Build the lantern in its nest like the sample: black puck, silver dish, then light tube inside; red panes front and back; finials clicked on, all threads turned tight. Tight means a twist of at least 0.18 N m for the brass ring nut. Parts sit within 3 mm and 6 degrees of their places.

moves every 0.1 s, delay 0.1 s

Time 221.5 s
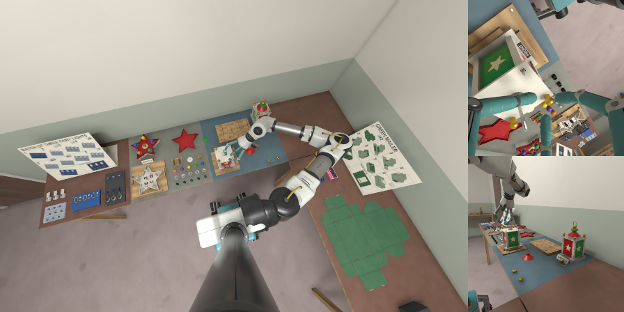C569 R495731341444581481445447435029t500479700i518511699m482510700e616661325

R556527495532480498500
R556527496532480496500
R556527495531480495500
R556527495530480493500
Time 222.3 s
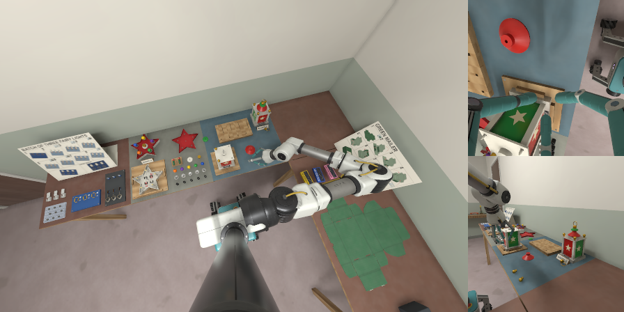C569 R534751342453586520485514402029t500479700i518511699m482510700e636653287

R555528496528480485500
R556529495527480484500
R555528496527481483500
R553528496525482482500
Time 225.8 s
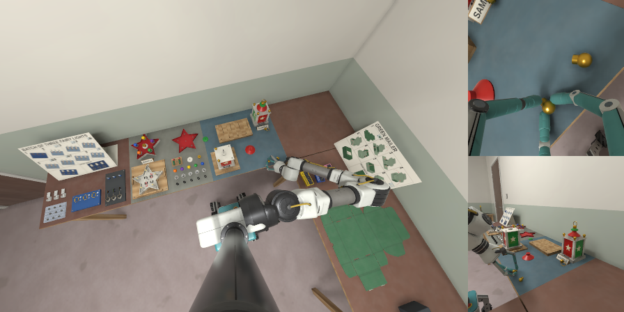C569 R566782351476579556531561427015t500487699i513505699m487505699e638662275

hold
hold
R499499499
R499498499
R499497499
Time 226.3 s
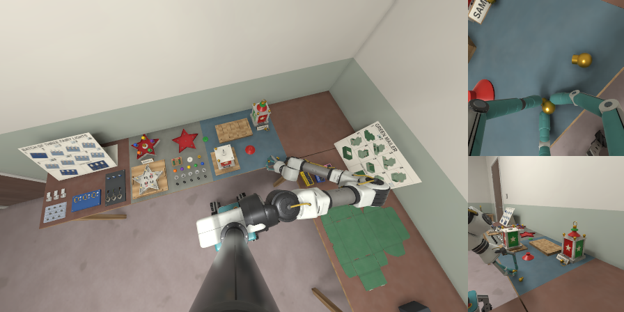C569 R566782351476579556531561427015t500487699i513506699m487505700e638662275

R499495499
R499493500
R499491499
R497483500499501501500
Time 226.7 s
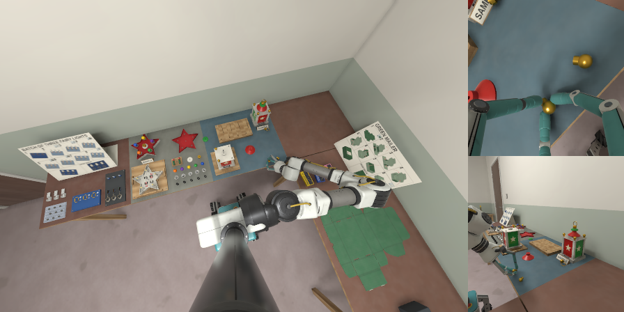C569 R566780351476580556531561427015t500488699i513506700m487506700e639661274

R493474501498502503500t500502499i492498497m509499497
R483469503494508510500
R472470506489514517500
R464472509485519523500
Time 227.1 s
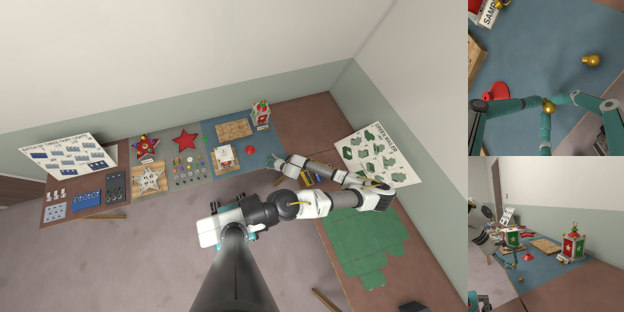C569 R563772351474580554523559423015t500488699i514506699m487507699e639659271

R459474510482521525500t500502500i491498498e497493525
R458475510481523525500m508497498
R456476509479523524500
R456477509478523523500
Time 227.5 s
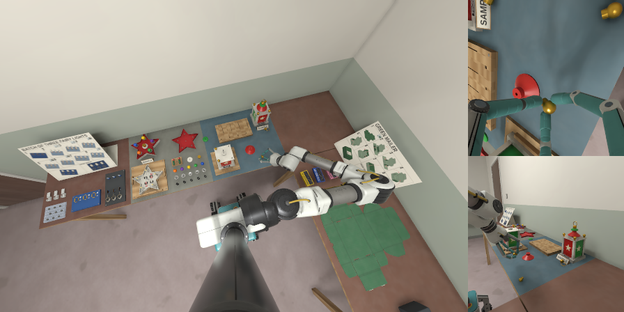C569 R549764354463582545487543411015t500488699i514506700m487506700e638657278

R457477509477522522500i491498497m509498497
R457476510477522521500
R457476509476522520500
R457476509475523519500
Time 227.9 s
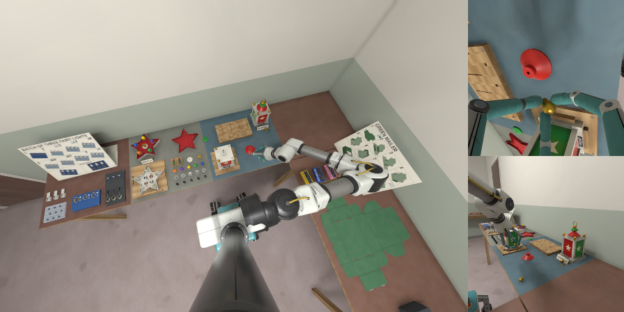C569 R535756357453582534455511411015t500488699i513506699m487506700e636656288

R457477509474523518500
R457476509473522516500
R457476509472522515500
R457476509471521514500i491499497
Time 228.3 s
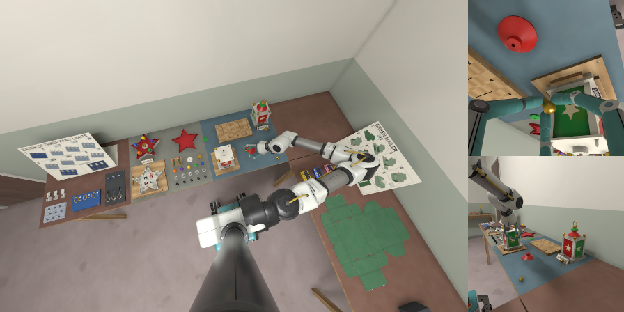C569 R520748359444580522435474429015t500488699i513506699m487506700e632656300

R456476509471521514500
R457477509470521513500e482495532
R457477509470521511500e479497532
R459478509470520510500e479498530
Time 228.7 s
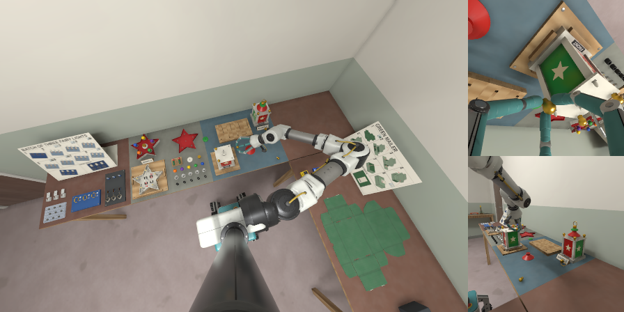C569 R505741362436576510427443461015t500488699i513507699m487506700e625655312

R461482507472518509500e480500527
R471496505479513506500e484505520
R481508503487508504500i491498498e488508514
R491511500493504502500t500501500
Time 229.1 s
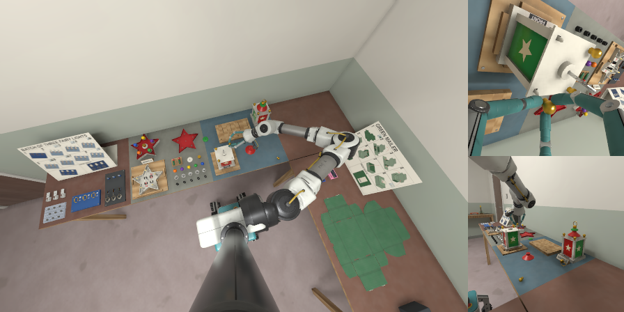C569 R493736364430572500428430495015t500488699i513507699m487506700e618654322

hold
Rm509499497
hold
hold
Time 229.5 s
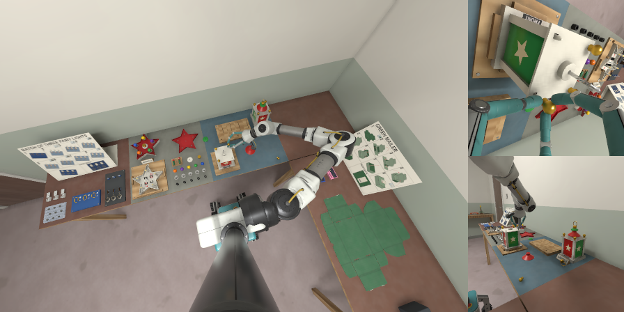C569 R492739364429571499429429500015t500488699i513507700m487507699e616656325

R499500499501500499500
R498500499500500496500
R497501500500500494500
R497501500500500493500
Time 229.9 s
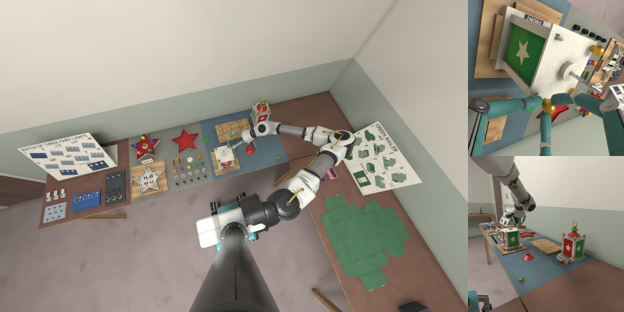C569 R492739365431572499428431499015t500488699i513507700m487507699e616656325

R498503500500500495500
R499504500500500497500
R499505499
R499505499500500499500
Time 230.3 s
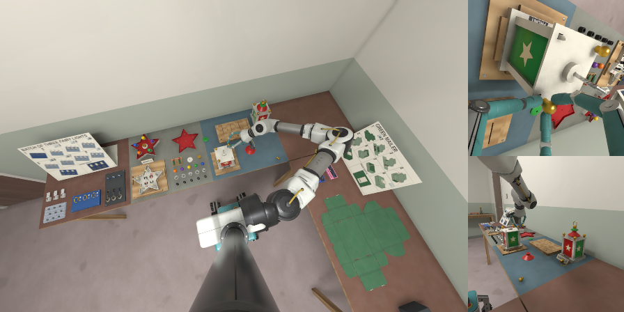C569 R492741365435576499424435500015t500488699i513507700m487507699e613653328

R499504498
hold
hold
hold
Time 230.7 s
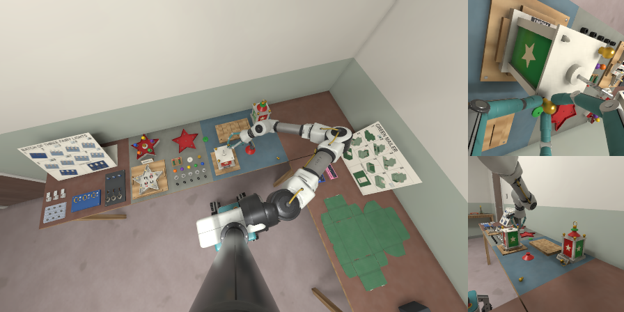C569 R492742365435576499424435500015t500488699i513507700m487507699e613654328

Ri493498498m507499498
R499498499i498499500m502500500
R499497499t500499500i501500500m499500500
R499496499t500498500i501501500m499501500
R499496499t500497500i501501500m499501500
Rt500497500i502502500m498501500
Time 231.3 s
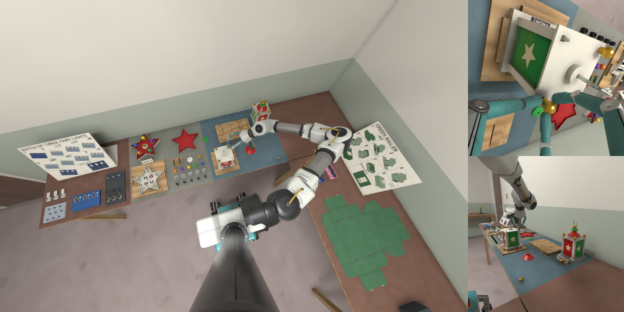C569 R492742365435576499424435500018t500487699i515507700m486507700e613654328

R499497499t500496500i503502500m497502500
Rt500496500i502502500
Rm499501500
Ri499500499
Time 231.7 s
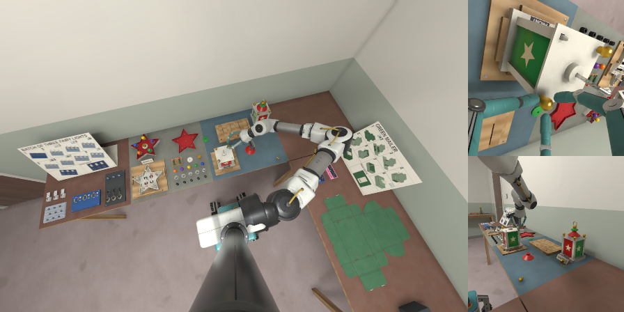C569 R492741365435576499424435500026t500482699i518509700m483509700e613653328

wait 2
R506489498t500498500i501501500m499501500
R515479498501499500500
R529478496508493500500
R541485493516485499500
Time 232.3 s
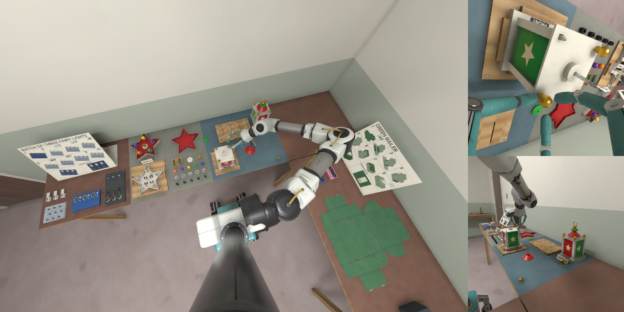C569 R494739365435576499424435499028t500480699i517510699m482510700e615653326

R549499491524478498500
R551509491528474497500
R551516489530471496500
R550518490530471495500
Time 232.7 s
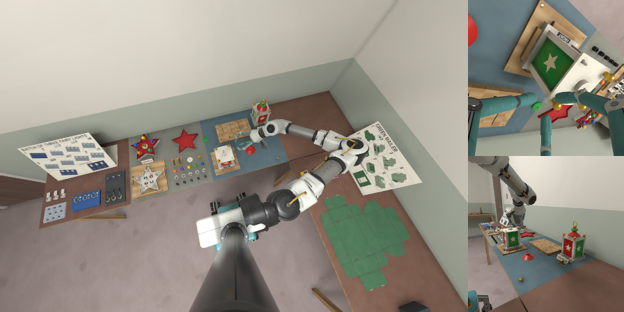C569 R509737363436577503427440468029t500479699i518510699m482510700e625654313

R550519489530470495500
R550518489530470494500
R550518489530470494500
R550518489530470493500
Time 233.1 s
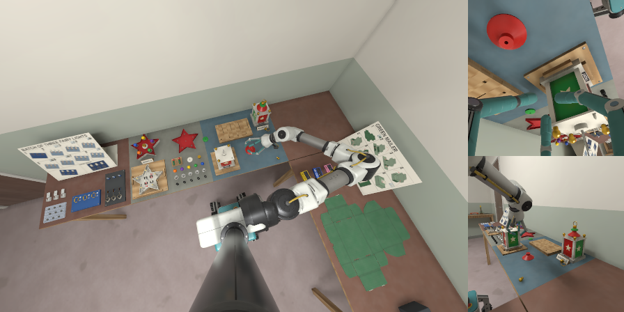C569 R526743361438578509442462428029t500479699i518510699m482510700e633656298

R550519490530470492500
R550519490530470492500
R550519489529470491500
R550519489529470490500e507503458
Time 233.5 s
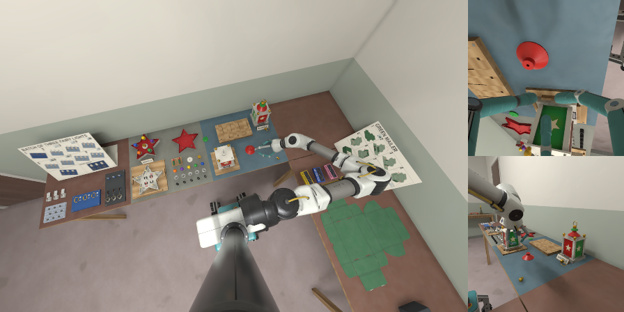C569 R544750358440579515470496405029t500479699i518510699m482510700e637656284

R551518490529470490500e505505461
R550518490529470489500
R550518490528470489500e503503465
R550519489528470488500e502503470
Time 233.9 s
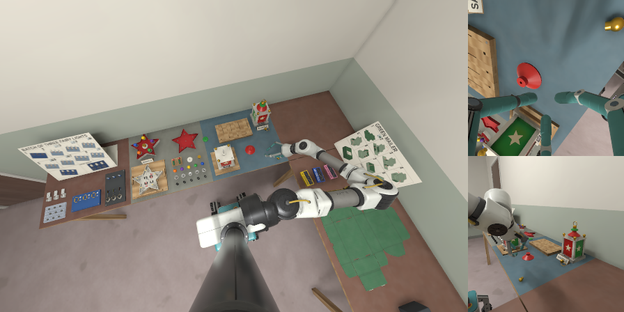C569 R561757356443579521506530405029t500479699i518510699m482510700e639657271

R551519490528470487500e500508469
R550519490528470486500e499515467
R548518491527470486500e497523467
R543519491524472486500
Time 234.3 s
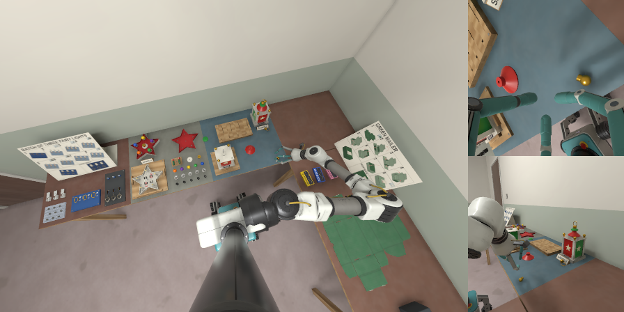C569 R579763353446579528542554427029t500479699i518510699m482510700e639658259

R527521496518479489500
R511522501511487493500
R501516503506493496500
R498508503
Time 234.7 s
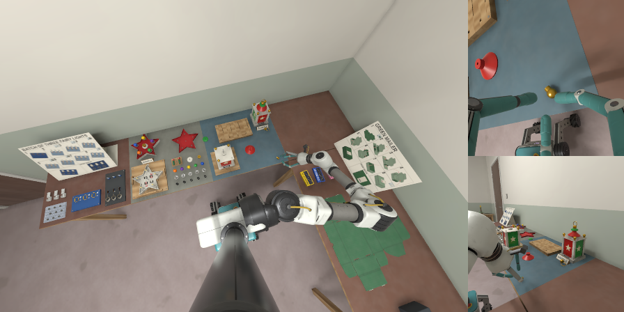C569 R590771352448579532565561455029t500479699i518510699m482511700e638666254

hold
hold
hold
hold
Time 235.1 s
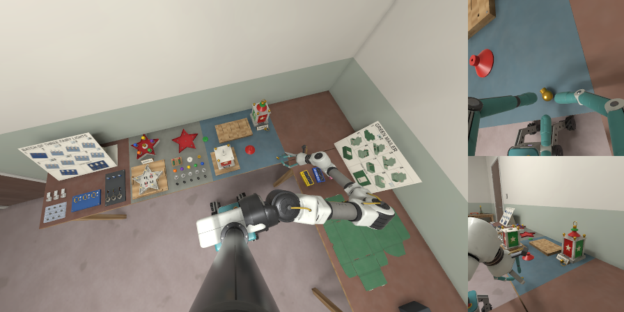C569 R590774353448579532567561458029t500479699i518510699m482510700e638667255

hold
hold
R498498500
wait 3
R495503500500508500500
R491507501500515500500
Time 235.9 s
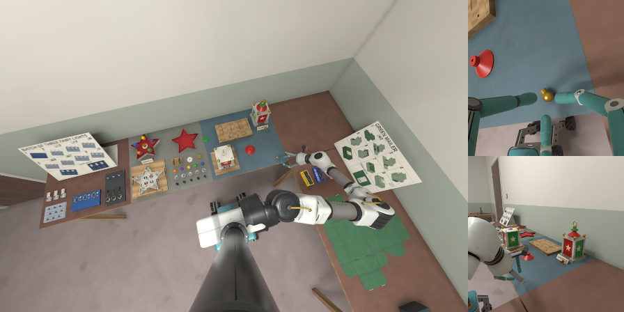C569 R590773353448579533567561458029t500479699i518510699m482511700e638667255

R486511504500518500500e502488514
R483514506501515500500e504476530
R485515509501510500500e503476541
R490517506499506499500e501483536
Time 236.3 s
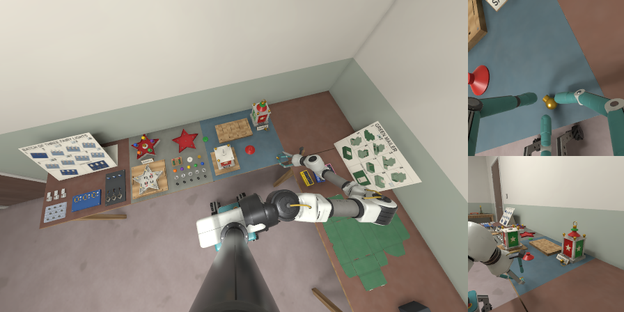C569 R585777356454578542558562447029t500479699i518510699m482511700e639662259

R496513502e499494523
hold
hold
Ri501502501
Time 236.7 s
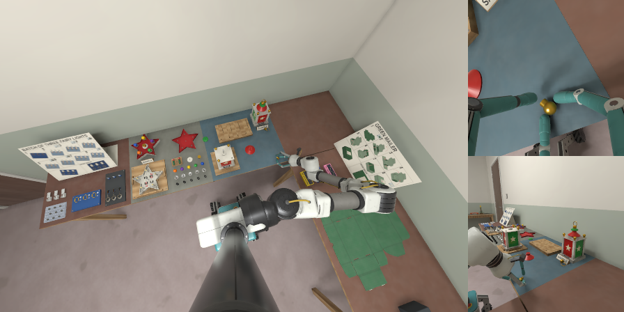C569 R584782357456579543557561444027t500479699i518508699m482508699e639658268

Ri501503501m500504501
Ri501504501
Rt500504500i496500501m505501501
Rm505500501
Rt500504500m505500500
Rt500504500i495500500m505499500
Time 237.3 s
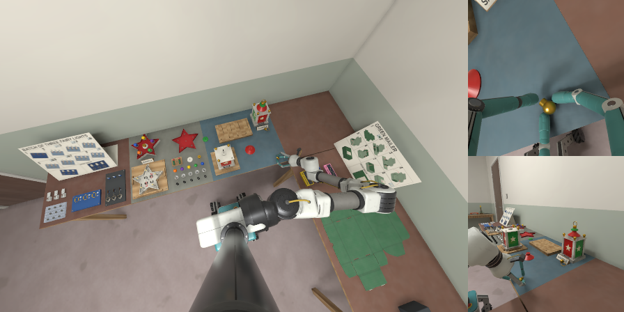C569 R584782357457579543557561444020t500483699i515506699m485506699e639658269

Rt500504500i499502500m501502500
Rt500501500
Rt500503499i494499498m507499498
Rt500504498i492498498m508498498
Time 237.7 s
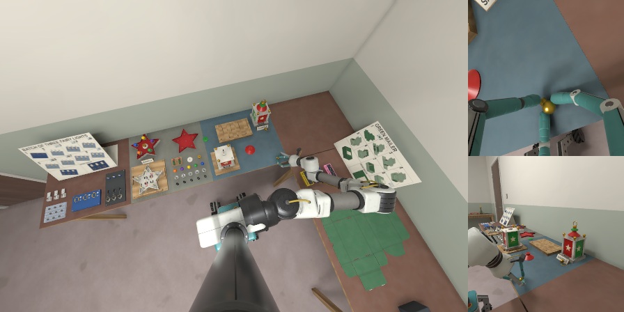C569 R584782357457579543557561444017t500485700i514506699m486506699e639658269

hold
hold
hold
R499497500
R499495500
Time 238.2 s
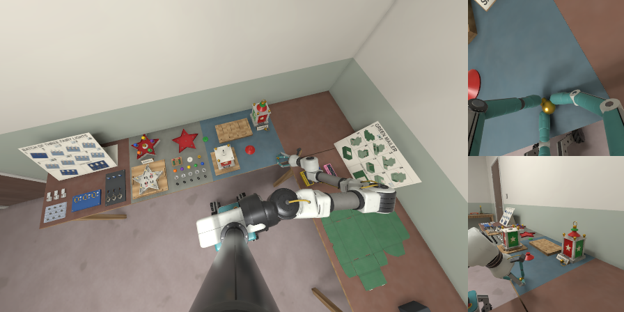C569 R584782357457579543557561444016t500486699i514506699m487505699e639658268

R499494500
R499492499m508498498
R498490499t500502500i492497498
R497482499499500501500
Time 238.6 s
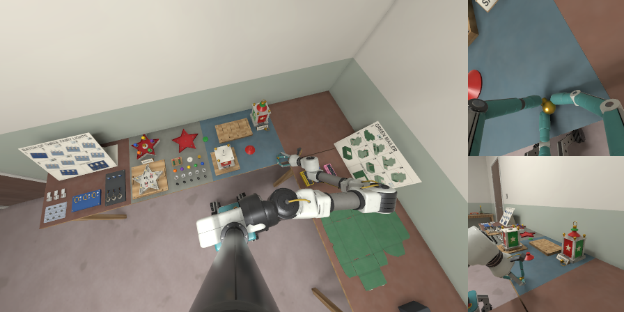C569 R584781357457579543556561444015t500487698i514506699m487505699e639657268

R494473499497502502500
R485470499492506505500i493498498
R473471497486510508500
R465475497482513511500e496478525
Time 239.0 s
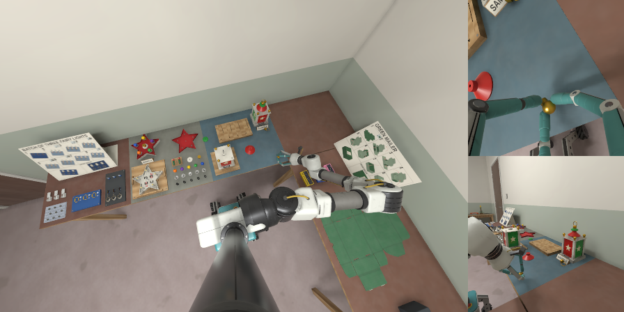C569 R583774357456580541554560441015t500487699i514506699m487505699e639651269

R462479496480515512500
R462480496479516511500i492498498
R459479496477517511500
R454477496474519511500m508499498
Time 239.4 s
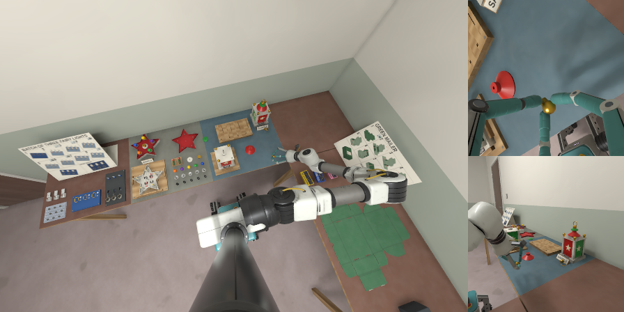C569 R571767355452582531535551421015t500487699i514506699m487505699e638643277

R450476496471520511500
R448475496470521510500
R448475496469522509500
R449475496469522507500
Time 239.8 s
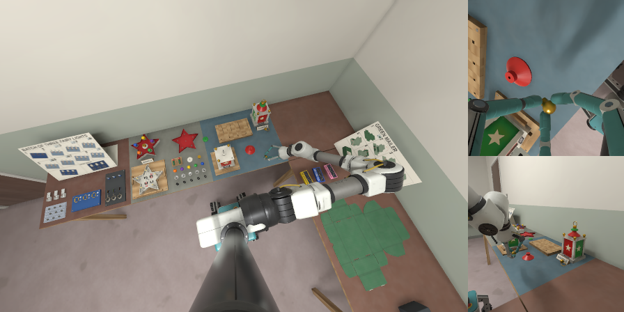C569 R555760352446583516511526404015t500487699i514506700m487506700e636641286

R449476496469522506500m508498497
R449476496468521504500
R449476495468521503500
R449476495468521501500
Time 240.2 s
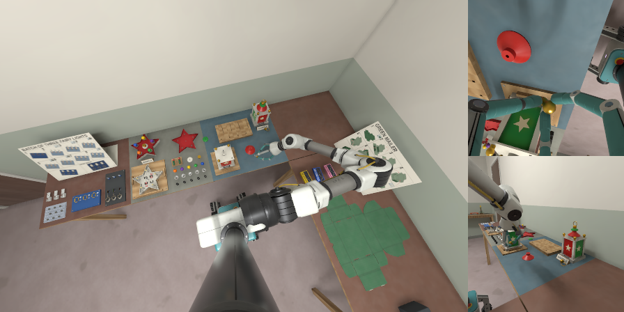C569 R538752350442582500485490402015t500487699i514506700m487506699e635651293

R449476495468521500500e484553525
R449476495467520498500e479550530
R449476495467519497500t500501500
R449476495467519496500m508499498
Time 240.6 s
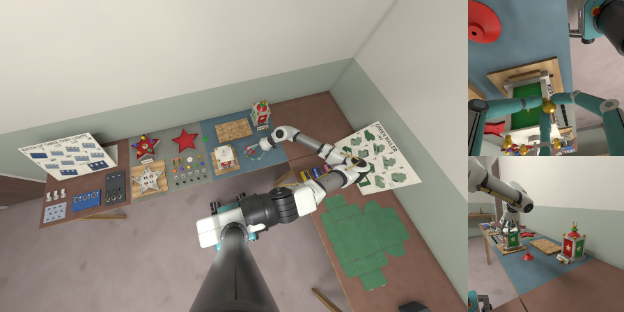C569 R521743347440578484463455418015t500487699i514506700m487506699e630669301

R450478494469518494500
R453481494470517493500
R463493495477513494500i491498497
R475506496485509496500
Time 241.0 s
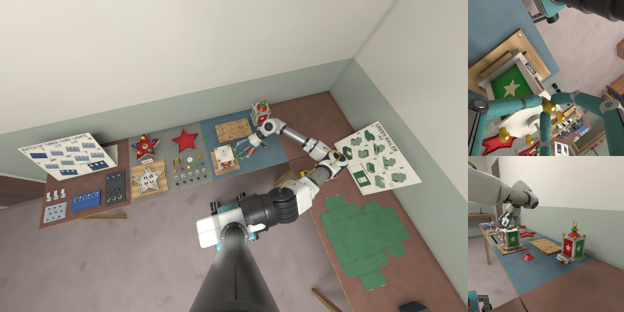C569 R504736344439573469445433449015t500487699i514506700m487506699e619683313

R487511497492505498500
hold
R498503499
hold
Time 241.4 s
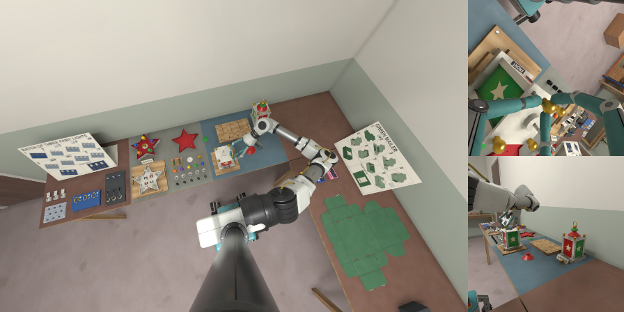C569 R498738343439571464439429464015t500487699i514506699m487506699e614688317

hold
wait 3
R500499498
hold
hold
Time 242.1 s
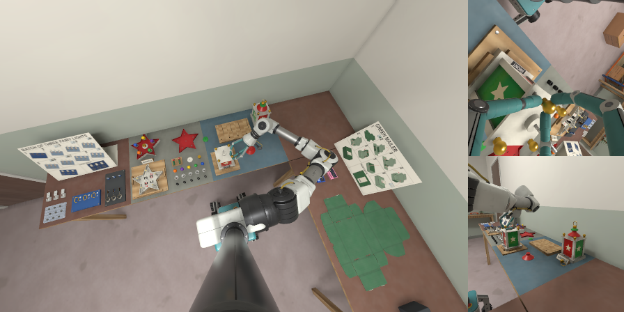C569 R498738343439570464439429464015t500487699i514506699m487506699e614688317

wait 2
R499500499
R498502500500500499500i491499497
R497504500500500498500
R497504500
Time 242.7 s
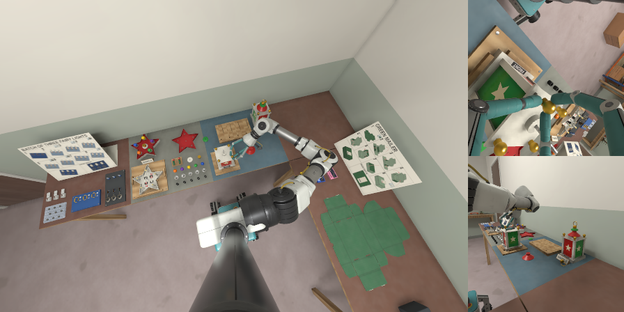C569 R498739344439571464439429464015t500487699i513507699m487506699e614688317

R498504500m508498498
R499504499
R499505499
R499505499
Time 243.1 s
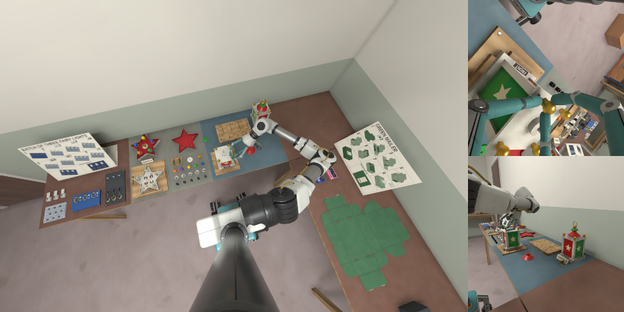C569 R498741344440571463438430464015t500487699i513507699m487506700e613689318

hold
R500501499
hold
Ri492497497
R499499499
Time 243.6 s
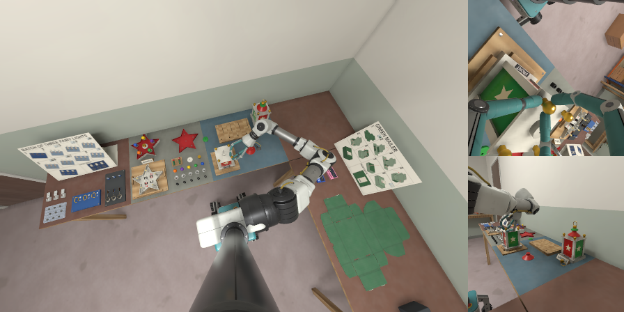C569 R498742344440571463438430464015t500487699i513507699m487506700e613689318

hold
Ri495499499m505499499
R499498499t500501500i499500500m501500500
R499497498t500499500i501501500m499500500
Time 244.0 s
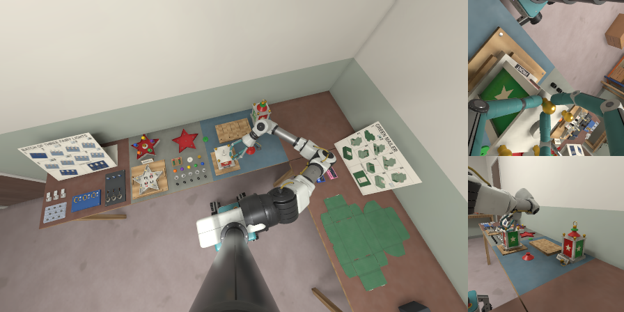C569 R498742344440571464438430464015t500487699i513506699m487506700e612689318

R499496498t500498500i501501500m499501500
Rt500497500i501501500m498501500
R499496499t500497500i502501500m498502500
Rt500497500i502501500
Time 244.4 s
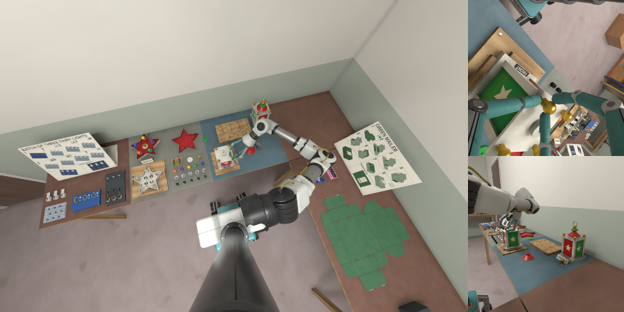C569 R498742344440571464438430464020t500485699i515508699m485507700e613689318

Ri501501500m499501500
Rt500498500m499501499
Ri500501500
Rm500501500
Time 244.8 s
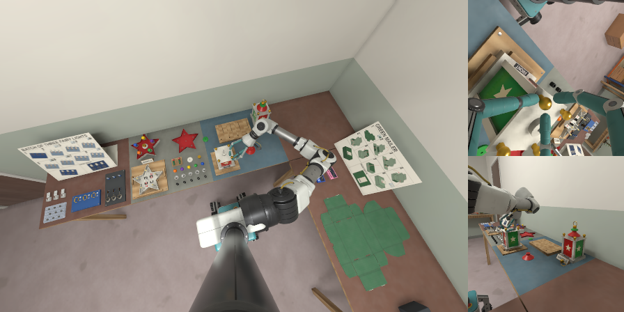C569 R498741344440571464438430464025t500482699i517509699m483509699e613689318

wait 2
R502496500
R504491502
R507486504
R509483504
R507486503
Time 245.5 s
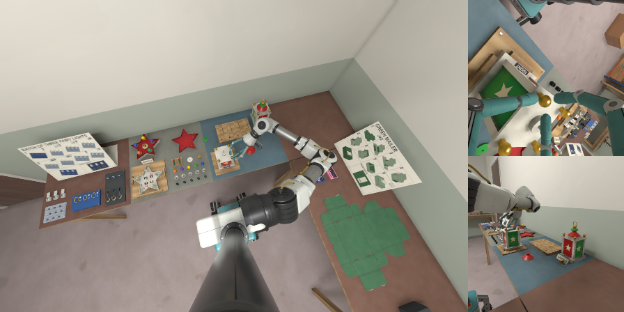C569 R499739345440571464438430464025t500481699i517509699m483509700e613688318

hold
hold
hold
hold
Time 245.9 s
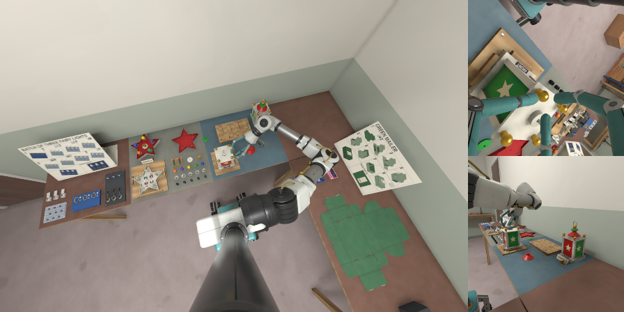C569 R501736346440571464438430464025t500481699i517509699m483509700e614686317

R499489498503498498500t500501500i499500500m502499500
R497480498506496497500t500504500i496498500m505497500
R495480496512492493500
R493488494517488490500t500504500i496498500m505497499
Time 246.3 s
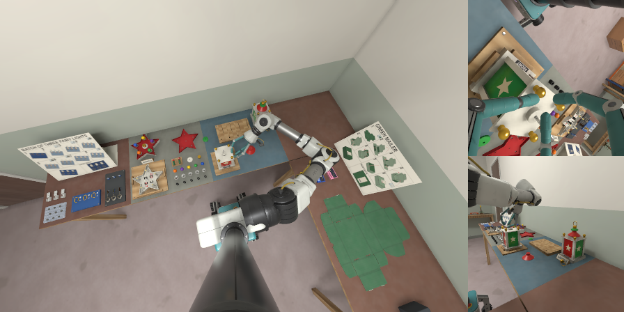C569 R501732346443574465438433460020t500484699i514508699m486508700e614685318

R491494493520484487500t500504500i496498500m505497500
R490496493522482486500t500504500i496498500m505498500
R490497494521481484500t500504500i496498500m504498500
R490497493521480484500t500504500i496498500m505498500
